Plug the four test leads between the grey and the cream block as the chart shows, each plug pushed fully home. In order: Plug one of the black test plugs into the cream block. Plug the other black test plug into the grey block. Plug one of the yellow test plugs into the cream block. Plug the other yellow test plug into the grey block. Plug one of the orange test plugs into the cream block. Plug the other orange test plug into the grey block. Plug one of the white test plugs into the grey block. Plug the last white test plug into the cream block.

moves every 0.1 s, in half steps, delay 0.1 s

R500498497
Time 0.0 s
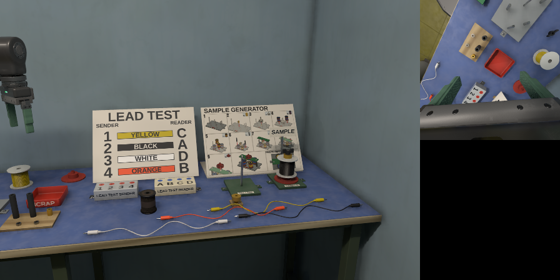C517 R355566496500600500424500565110e326486410

B501498500
B505491500
R502500499 B509483500
B514474500
B518467500
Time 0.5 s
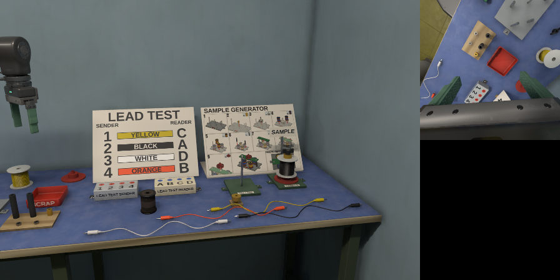C517 R360565495500600500424500565110e331486409

B521460500
B524454500
B527449500
B529445500
B531443500
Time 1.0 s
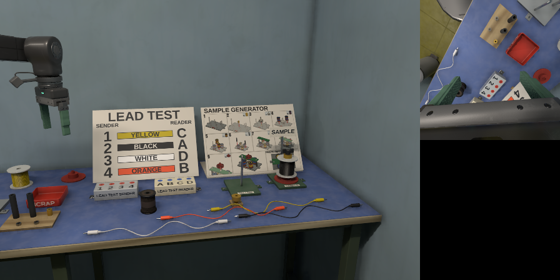C517 R388565488500600500424500565110e356486403

B532442500
B532441501
B531442501
B529444500
B528448500
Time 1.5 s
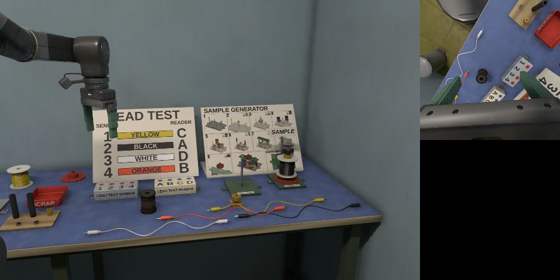C517 R424566480500600500424500565110e392486395

B526452500
B522458500
B518465500
B515472500
B511480500
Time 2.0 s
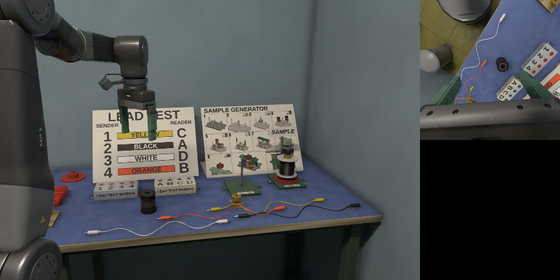C517 R450566474500600500424500565110e420486389

B506488500
hold
hold
hold
hold
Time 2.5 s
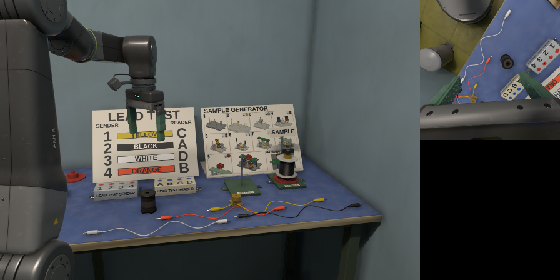C517 R454566473500600500424500565110e426486387

hold
R516512497498504504460
R534526497497510508460
R556542497494516511460
R568552497492520515460
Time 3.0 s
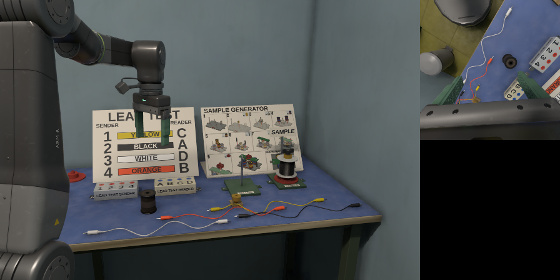C517 R460570473496600498428498569092e428487390

R580560497492524518460
R584564499492526518460
R585568501492526518500
R585566503490526519500
R585566506490526519500
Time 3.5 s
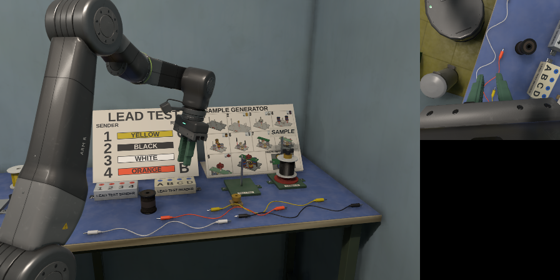C517 R482588473477597492447494585022e443495406

R585566506490526519500
R584566509492524518500
R584566512492526518500
R582566516490526519500
R581564517490526519500
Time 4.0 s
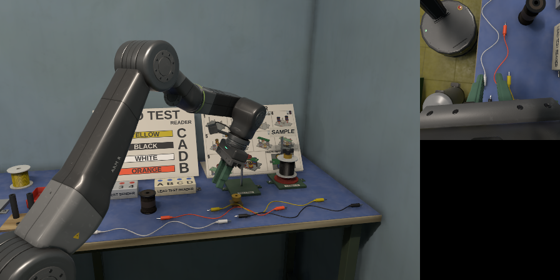C517 R506606477457590492471495596022e466513422

R574558518492524515500
R564550516493520514500
R547538512495516510500
R533526508497510508500
R515510503498504504500
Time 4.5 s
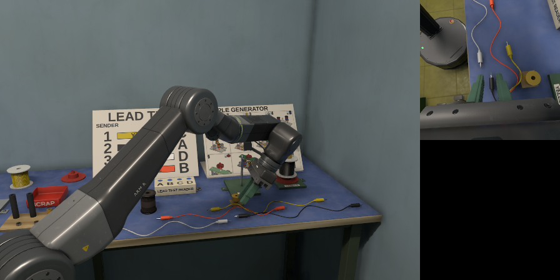C517 R524620481444582495490500599022e486537431

R503504500500502500500
hold
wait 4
R497496500
hold
hold
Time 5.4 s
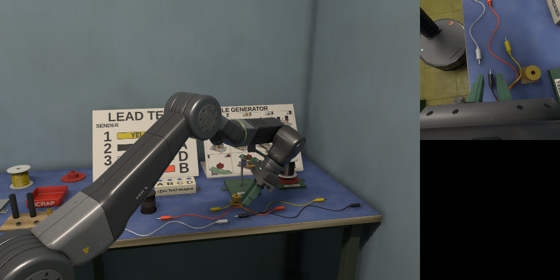C517 R525621482443582495491500600022e489541432

hold
R497514497500500503500
R496528498499500508500
R496538498499500511500
R497542497498500510500
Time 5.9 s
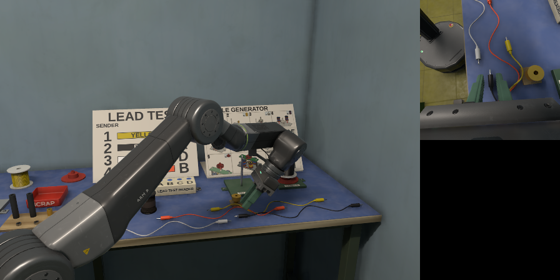C517 R525626482439579495491500600022e490544432

R497536497499500508500
R497526500501500507500
R497514500500500503500
hold
R499500498
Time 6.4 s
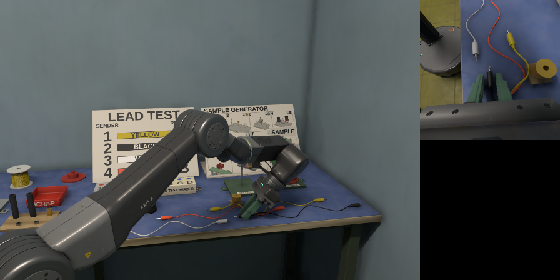C517 R525633482435576494491500600022e493552434

R499500498500500500478
hold
hold
hold
hold
hold
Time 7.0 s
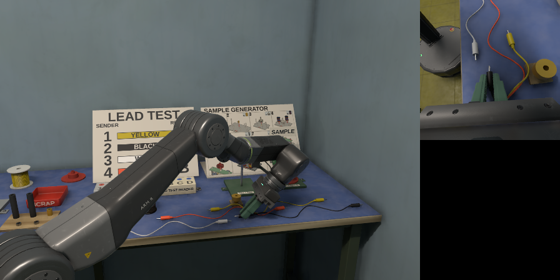C517 R525633482435575494491500600011e493552434

hold
hold
hold
R499478498505496496500
R502452499511492491500
R504426502518486484500
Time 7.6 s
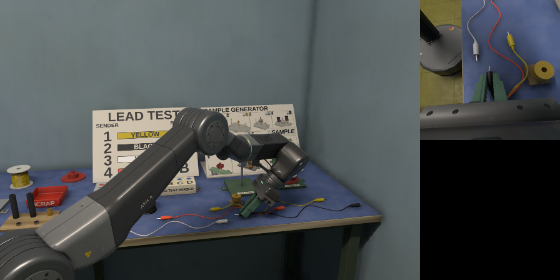C517 R525630482436577495489498599011e493550434

R508412503526478481500
R512408508532474475500
R518412511535472473500
R519416516536470471500
R519418516538470470500
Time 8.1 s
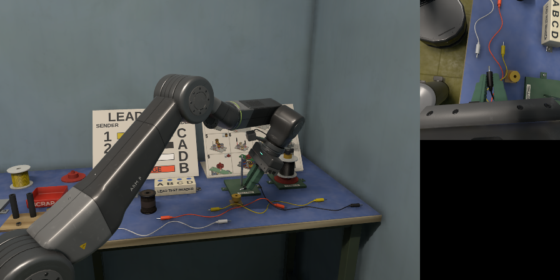C517 R529607484455589506464476590011e484531427

R519418516538470470500
R519418516538470470500
R519418516536470471500
R517416514536472471500
R517416514539472472500
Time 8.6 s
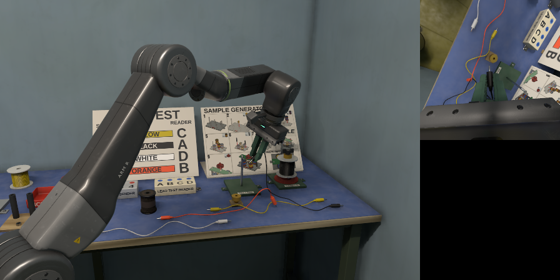C517 R534584489476593529432463563011e475515417

R516416515539470472500
R517414517536470471500
R516410515536472471500
R512406514537472473500
R510400512536472474500
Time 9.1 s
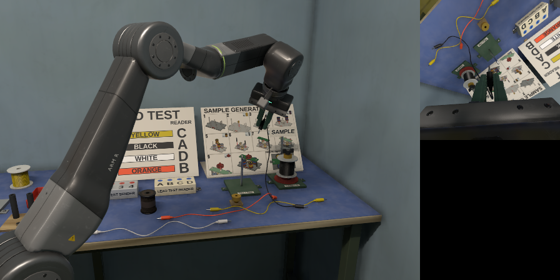C517 R539560493488582555409469527011e470505408

R508396509533474474500
R505396506532476475500
R503396503529478478500
R501398502524480482500
R501404502523482483500
